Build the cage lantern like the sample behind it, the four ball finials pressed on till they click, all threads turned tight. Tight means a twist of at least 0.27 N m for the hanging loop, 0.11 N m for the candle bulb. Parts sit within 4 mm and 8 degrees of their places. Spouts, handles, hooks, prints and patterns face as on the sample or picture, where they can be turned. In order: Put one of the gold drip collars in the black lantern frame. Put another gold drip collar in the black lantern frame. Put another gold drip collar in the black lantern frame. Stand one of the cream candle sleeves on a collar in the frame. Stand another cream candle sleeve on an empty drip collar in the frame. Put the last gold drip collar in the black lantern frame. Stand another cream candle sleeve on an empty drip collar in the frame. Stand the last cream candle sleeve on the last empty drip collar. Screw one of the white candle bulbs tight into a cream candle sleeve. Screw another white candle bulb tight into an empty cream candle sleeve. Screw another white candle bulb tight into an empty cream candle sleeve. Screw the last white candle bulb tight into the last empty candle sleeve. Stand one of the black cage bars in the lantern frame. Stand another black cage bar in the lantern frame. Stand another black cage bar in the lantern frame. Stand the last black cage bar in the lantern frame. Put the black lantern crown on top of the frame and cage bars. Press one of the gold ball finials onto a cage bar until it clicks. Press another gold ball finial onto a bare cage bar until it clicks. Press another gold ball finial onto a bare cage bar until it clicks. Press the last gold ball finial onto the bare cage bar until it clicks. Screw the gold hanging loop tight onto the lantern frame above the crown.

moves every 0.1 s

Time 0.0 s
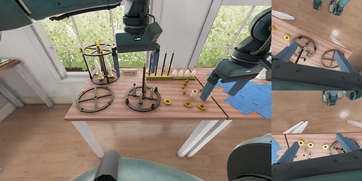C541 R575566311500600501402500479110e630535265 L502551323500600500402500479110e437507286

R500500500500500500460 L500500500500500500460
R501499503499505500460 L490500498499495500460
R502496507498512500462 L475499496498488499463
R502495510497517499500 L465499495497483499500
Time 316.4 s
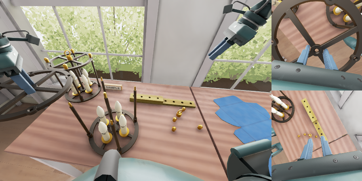C541 R585547352461591517539500592024e624532279 L412560314501600501562500421039e377518247

L549477500500506500500e517481520
L553489503500505500500e520483523
L555496504500505500500
L554500504500505500500
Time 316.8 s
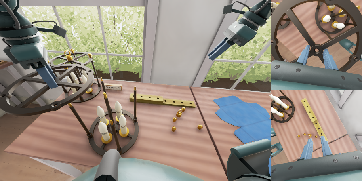C541 R585548352461591517539500592024e624532279 L435556315500600500555500417039e385511256

L555501503500506500500
L555500502500507500500
L555500500500508500500e532489525
L554502498500509500500e533490523
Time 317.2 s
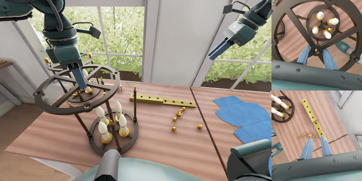C541 R585548352461591517539500592024e624532279 L459556315500600500546500411039e398506268

L551505497500510500500e532494522
L537512497500508500500e524499517
L521518499500505500500
L507513499
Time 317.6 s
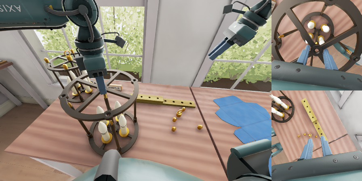C541 R585548352461591517539500592024e624532279 L473562314499600500536500407039e408506275

hold
L500499500
L500499500
L500500500
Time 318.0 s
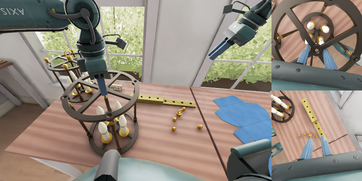C541 R585547352461591517539500592024e624532279 L473563314500600500537500407039e408506276

L500504500
L500510501500500499500
L500514501
L500516501
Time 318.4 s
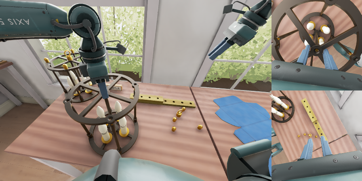C541 R585547352461591517539500592024e624532279 L473568315500600500537500407039e408508277

L500516500
L500515500
L500508500
hold
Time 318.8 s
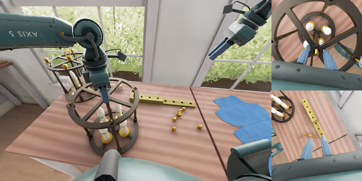C541 R585547352461591517539500592024e624532280 L473573315500600500537500407039e407511278

hold
hold
L500499500
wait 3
R491510495498497497513 L500500500500500500512
R482522490497494494500
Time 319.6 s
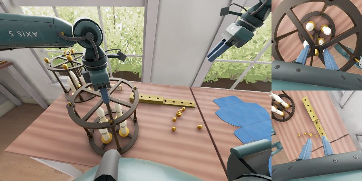C541 R582550351464592514537500593035e623533280 L473573315500600500537500407047e407511278

R475533487497491491500
R473539485497488490500 L500498500
R473542483497487490500 L499485500500499499500
R474541482497489490500 L495472499501498498500
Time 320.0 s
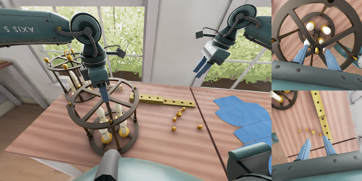C541 R572564345474596506523500597037e623535281 L473570315501600500537499407051e407510277

R475541479497491490500 L478470497502495496500
R477539477498494490500 L460477497503492495500
R479539474499495491500e498504504 L450484496503490494500
R481539473499494493500e498502503 L448488496503491494500
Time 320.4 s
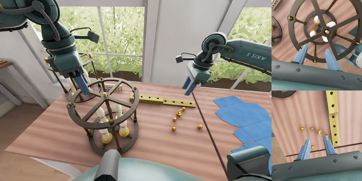C541 R561584335490600501511500599037e621537284 L456560313509599505548500412051e394510266

R484540471499493495500 L447490496503492495500e464510461
R486539469500491496500 L447491496503493495500
R489538467500490498500 L447491495504495494500
R490539466499489499500 L448491495504497493500
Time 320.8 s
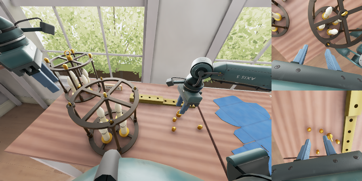C541 R556599323496600500500500600037e622539284 L435556312516598511555500417051e379516249

R491540468500490499500 L448491496505497493500
R493540472500491498500 L448492497504497494500
R496536481500494498500 L446493496504497495500
R498528490500497498500 L447493496503497496500e491512473
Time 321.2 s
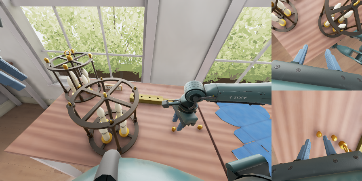C541 R553617312499600500487500599037e621544285 L410552310526595519559500420051e371525235

R499516496 L446493496503496496500e493510475
L447492496503495496500
L446494497504493496500
L447495497504491497500
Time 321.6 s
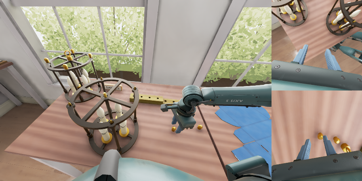C541 R552620311500600500486500599037e620545287 L389549308529592525565500424051e369529226

L456495497503491498500
R501500500 L468496498502492498500
L482498500501495499500
L494500500
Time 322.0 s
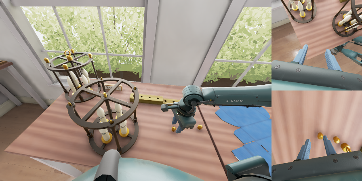C541 R553620311500600500486500599037e620545286 L374548307529590531573500432051e368531223

L500500500
hold
R500502501
R501510506
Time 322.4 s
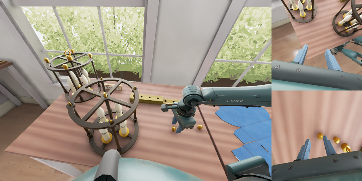C541 R553621312500600500486500599037e620546287 L374548307529591531573500432051e368531223

R503519510
R502524508
R501522503
R500514500
